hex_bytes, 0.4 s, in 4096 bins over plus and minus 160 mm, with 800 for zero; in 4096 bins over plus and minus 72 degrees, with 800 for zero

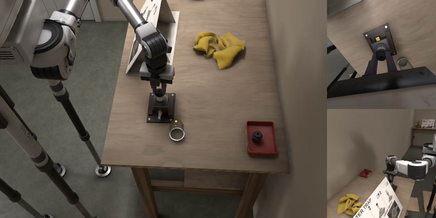R -79 965 753, -1 100 -1, 98 1 -22, 24. Base. Camera 1880, -5 82 57, 100 7 0

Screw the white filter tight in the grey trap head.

7FF801802808803D59DF1800800800
